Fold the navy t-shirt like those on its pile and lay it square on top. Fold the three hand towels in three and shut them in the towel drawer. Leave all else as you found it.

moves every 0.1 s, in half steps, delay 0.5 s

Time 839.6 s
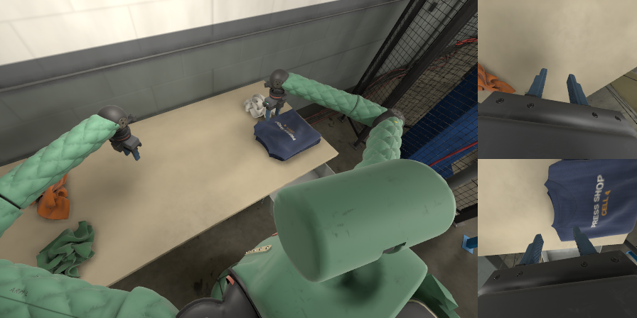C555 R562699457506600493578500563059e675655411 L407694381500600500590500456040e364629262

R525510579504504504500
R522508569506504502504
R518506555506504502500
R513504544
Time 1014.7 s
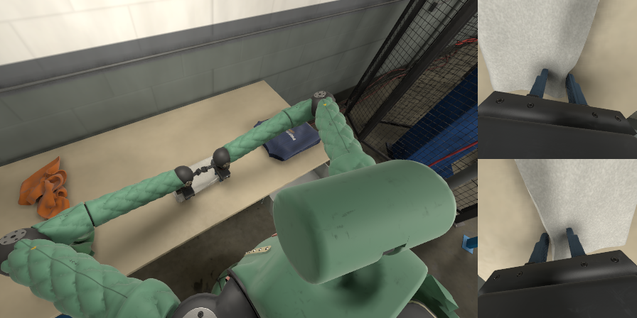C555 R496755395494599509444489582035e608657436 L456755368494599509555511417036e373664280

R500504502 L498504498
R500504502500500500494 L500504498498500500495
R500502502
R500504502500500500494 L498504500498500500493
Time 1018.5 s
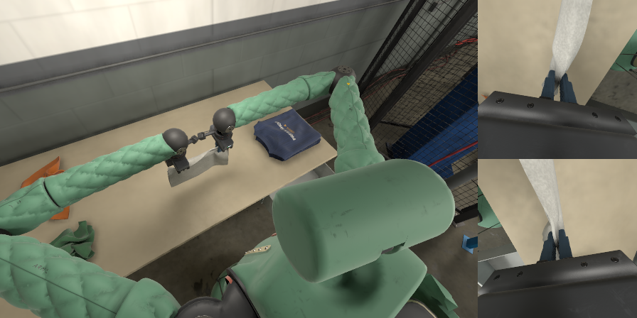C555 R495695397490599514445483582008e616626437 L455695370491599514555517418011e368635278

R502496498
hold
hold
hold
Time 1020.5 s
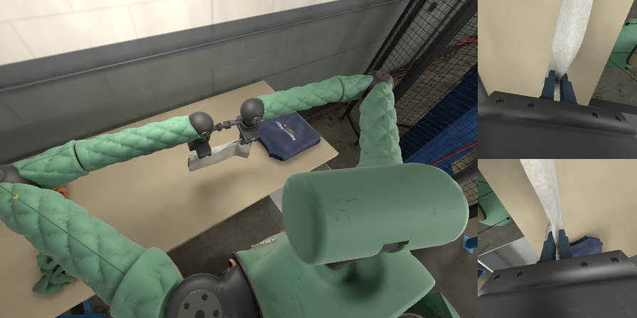C555 R523686402493599515460483590008e645621424 L479687383493599516539517410011e374629307

B500500419
B500500422
B500500424
B500500430
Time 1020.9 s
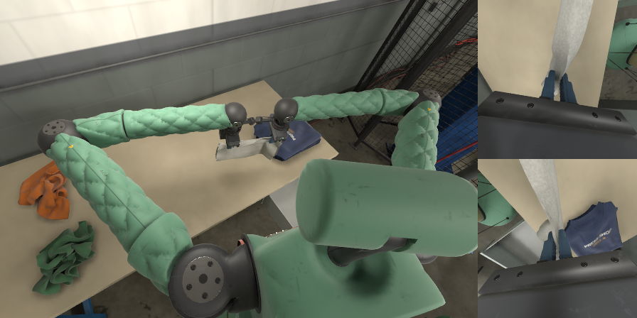C555 R557686406497599517482483597008e680621401 L510687397497599517518517403011e389629345

B500500436
B500500445
B500500451
B500499462
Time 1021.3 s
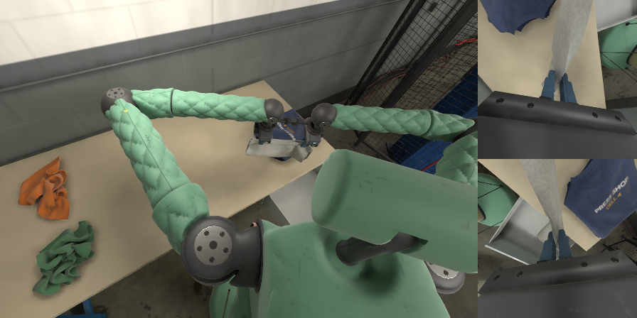C555 R593687401501599517505483598007e711621368 L545687404501599517495517402011e416629383

B500500473
B500500484
hold
hold
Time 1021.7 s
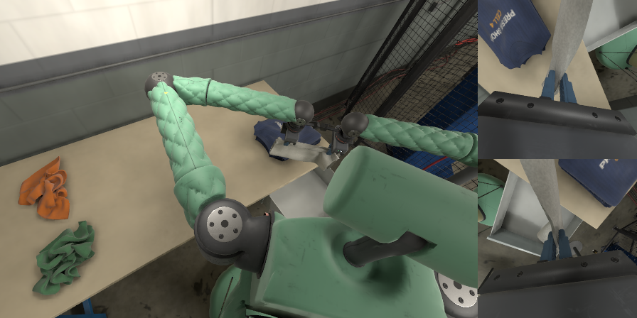C555 R619687392504599517523483596007e730621336 L572687403504599517477517404011e443629407

R498498498500500500500 L498498498500500500500
hold
hold
hold
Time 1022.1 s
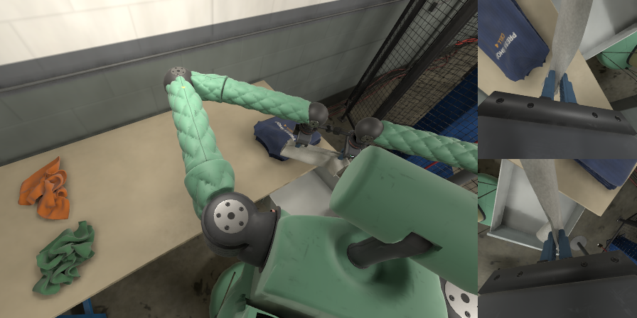C555 R629687387505599516530483594007e736621321 L583687402505599516470517406011e457629416

L498496498
R498496498
hold
R500498498 L500498496500500500500
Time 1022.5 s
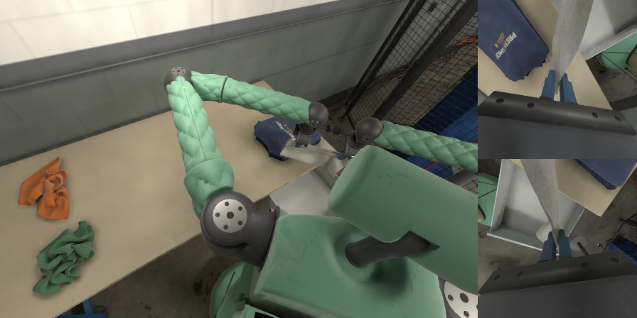C555 R629687388505599516530483594007e737621320 L583687402505599516471517406011e457629417

R504498498500498500500 L502498494500498500500
R510498500500492500500 L506500488502494500500
R516500501500490500500 L509500484502490500500
R522504503500486500500 L515502477500486500500
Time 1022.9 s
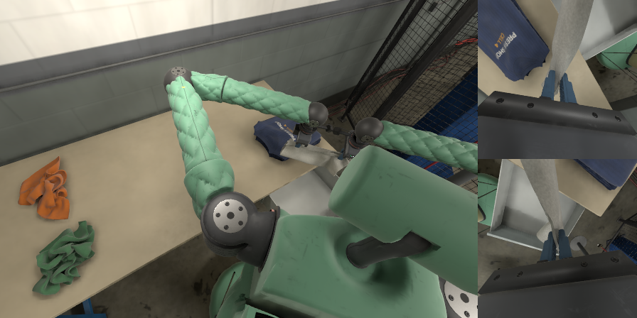C555 R629687387505599516530483594007e737621320 L583687402505599516471517406011e457629417

R524506503500480500500 L519504471500482500500
R528510505500476498500 L523510465500476500500
R530512507500472498500 L527512459500472500500
R528518509500468500500 L526518455500470500500
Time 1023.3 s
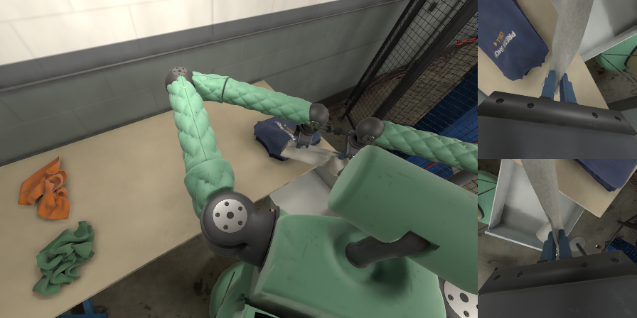C555 R630687388504599517526483595007e737622319 L584687401505598517475517405011e458629417

R526524509500468500500 L526524455502468500500
R524530509502468500500e511516480 L526530453500466500500
R520534509502468500500 L526534455500466500500
R516542511500466500500 L525542457500466498500e556532508
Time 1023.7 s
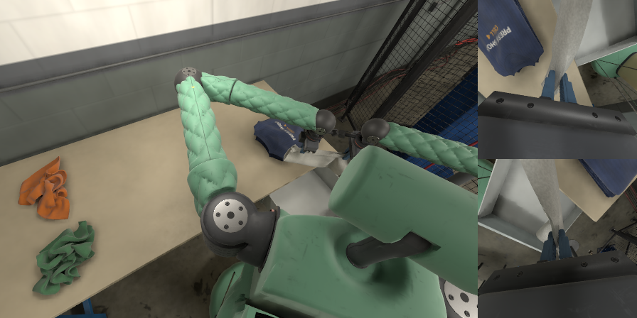C555 R636689389502599517511483598007e740623314 L588689395502599517490517402011e466630420

R510550514500466500500 L525552459500466498500
R505560516500466498500 L521560461500466500500
R501566516502468498500 L519564467500468500500
R496566512502476500500 L511566478500474500500
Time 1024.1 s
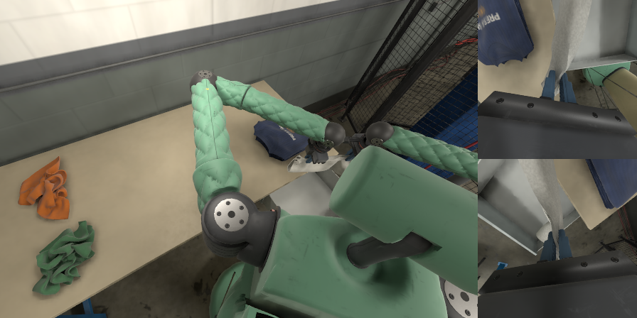C555 R642695392498598517488482598007e743626308 L595695385497598517512517402010e479634423

R496566510500482500500e491530518 L507568484500480498500
R494564508500486500500e487530522 L504566488500486498500
R492566508502488500500e487532522 L500568490500488498500
R492570508502490500500 L500570492500488500500
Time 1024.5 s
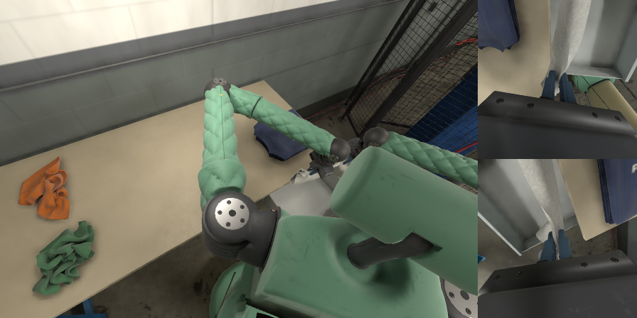C555 R644705394494599516467483593007e744632307 L600705378494598516533517407010e491642424

R492568508500490500500 L500568496500490500500
R492566508 L498568500e500536492
R492568508 L494568502502496498500
R492564510502500498500 L494562506502498498500
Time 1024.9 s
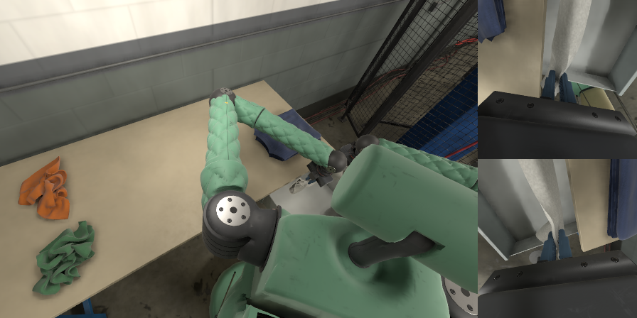C555 R644722397491599515453483586007e742638310 L602722374491599515547517413010e496653423

R490564508 L492566506
R492558508e483532523 L490560508
R494552506e485524521 L490552508
R494538506e487524516 L492538508
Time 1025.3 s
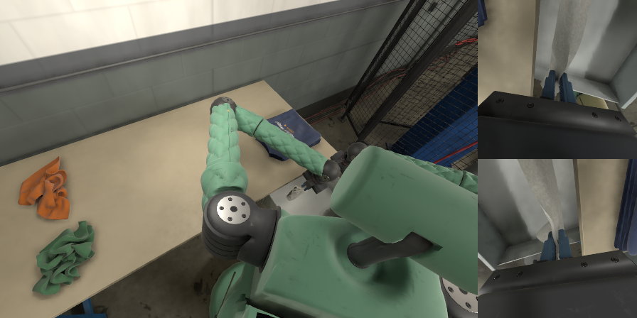C555 R643737400490599514448483584007e740645313 L603737374491598515551517416010e497662422

R494530502e488524512 L492530506
R496520502e490514512 L494522504
R498510502e492510510 L494512502
R498504500 L496504500
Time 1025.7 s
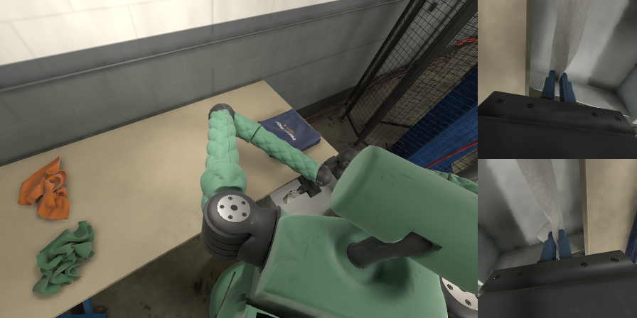C555 R641751402491599515448483584007e737652317 L601751376491598515552517416010e496670420

hold
hold
hold
hold
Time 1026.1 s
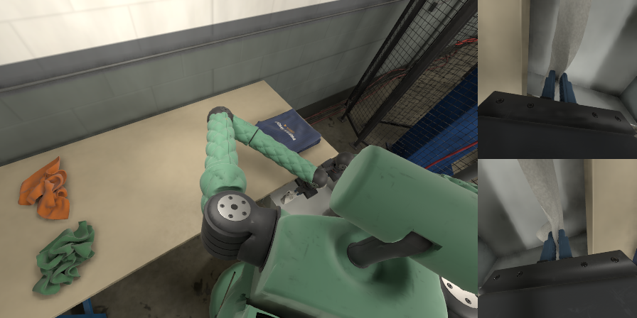C555 R641758403491598515448483584007e735656319 L601758377491598515552517416010e494673418

hold
hold
R498500500 L498502500500498500500
R498506500 L498506500
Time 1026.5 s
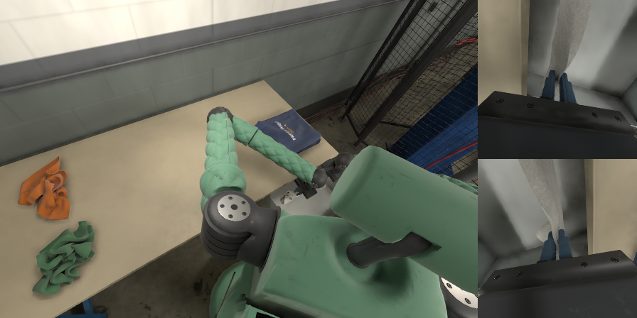C555 R641758403491598515448483584007e735656319 L600758378491598515552517416010e494673418

R498516500502498500500 L498514500
R498524500 L498524500502498500500
R498532500 L498534500502498502500
R498540498504500502500 L498540498502498502500e514520494
R502546492508500504500 L502546492506498504500e528522493
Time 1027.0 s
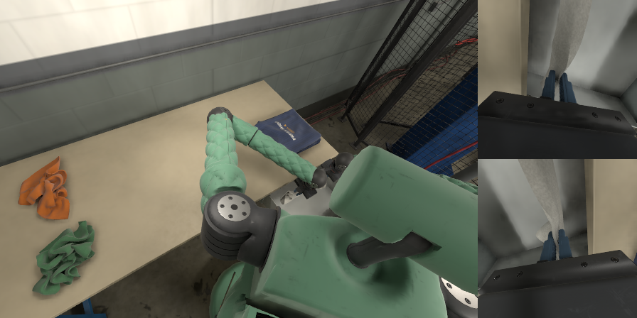C555 R641759403491598515448483584007e735657319 L600759378491598515552517416010e494674418

R507548484512500506500 L505550484512498506500
R513546476514498508500 L513546474514498508500
R517546467514498510500 L517544469516498509500
R521542465514500510500 L519540465516500509500
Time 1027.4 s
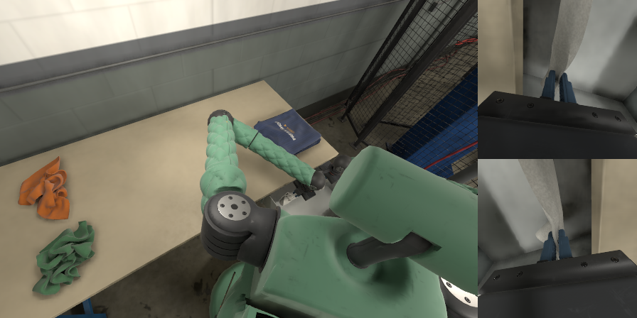C555 R641765403490598516448482583007e734660320 L601765378490598515552519416010e495677417

R521538465516500509500 L519540465516500509500
R521536463516500509500 L521536463514500508500e571532480
R523534461514500508500 L521534461514500508500e575530477
R523532459514500508500 L523532459514500510500
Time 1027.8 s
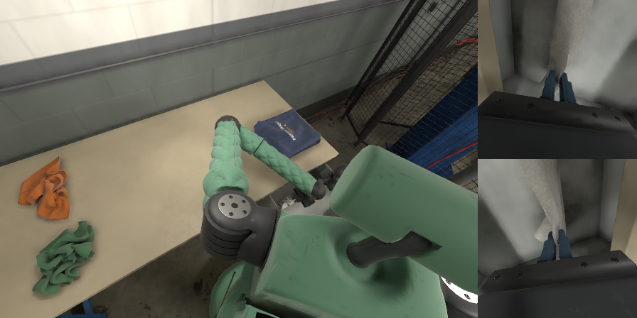C555 R643776399485596523449472581007e736666314 L603776374485596523551527419010e503682415

R523530461514500510500 L523530459514500510500
R523528461514500508500 L523528461514500508500
R519524465512500506500 L519524465512500506500
R513518472508500506500 L513518472510500506500
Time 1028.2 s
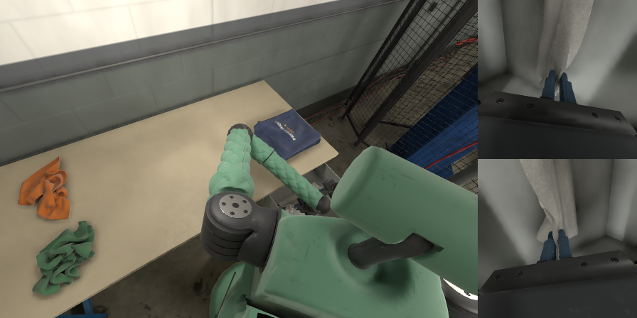C555 R648785392479592534451460578007e740672301 L608785367479592533549539422010e517690411

R511514476508500504500 L511512476508500504500
R507508484506500504500 L507508484
R504504490 L502504490502500502500
L500500496502500502500
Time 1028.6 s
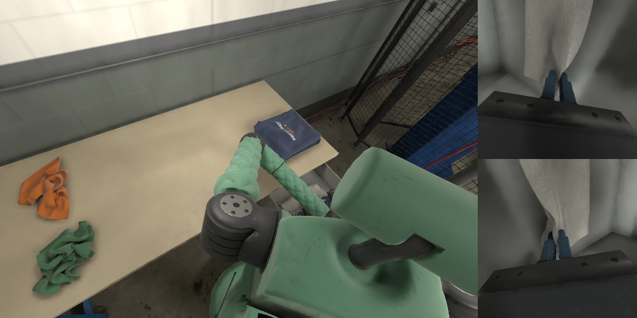C555 R653791384474587542453450573007e743676287 L613792359474587542547549427010e531697405

hold
L498498498
hold
hold
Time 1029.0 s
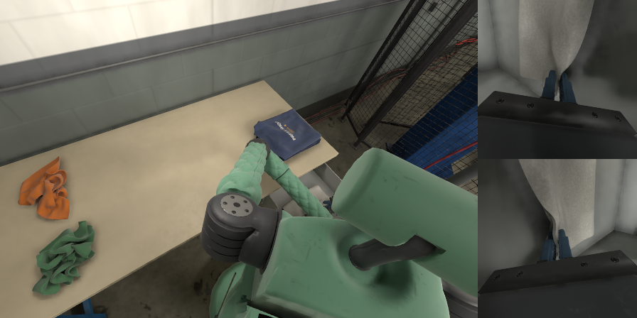C555 R655795379471584546455446571007e744678280 L615795354472585545546553429010e538702401

hold
R500496496502500500513 L500496498502500500510
R502494494502500500525 L502494494502500500522
R504494492 L502494492
R502494494500502500533 L502494494500500502522
R502494494 L502494494
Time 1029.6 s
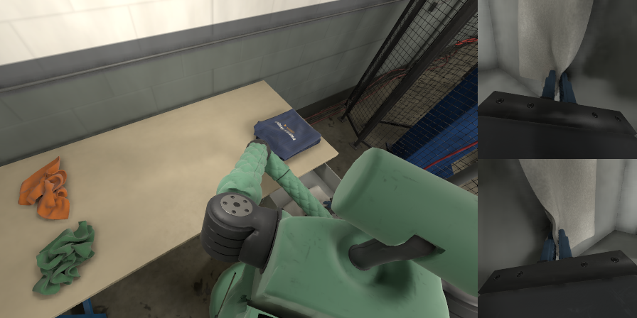C555 R656795379471584546455446571007e744678279 L615795354471584546545554429010e539702400

R500494494 L502494494
R500494496
hold
hold
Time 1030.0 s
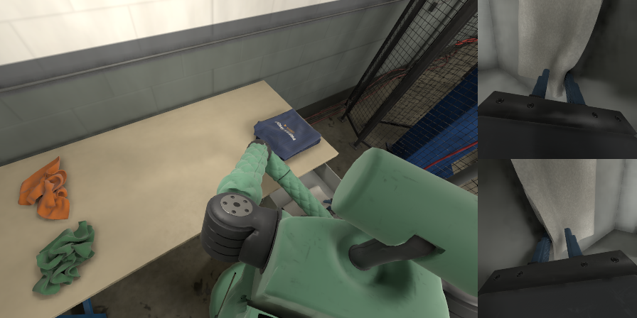C555 R656794378471584546455445571039e745678278 L616794353471584546545554429040e540702400

hold
R500494494498498496500 L500492496498500496500
R502490490492498494500 L502488492492500494500e494492506
R506480486484500491500 L506478486486500490500
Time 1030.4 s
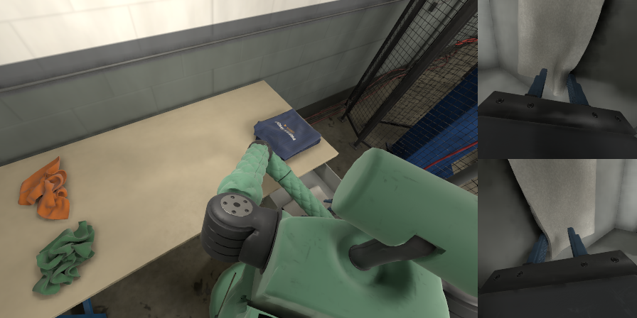C555 R657794377471584546456445571040e745677277 L617794352471584546545555429040e541702400

R507470482480500487500e503460540 L509470482479500485500
R503458484475500485500 L506458486475502483500
R500446492475500485500 L500446492477502485500
R496434498477500485500 L498434498480500487500
R496426500480500487500 L498430500480500489500e455472526
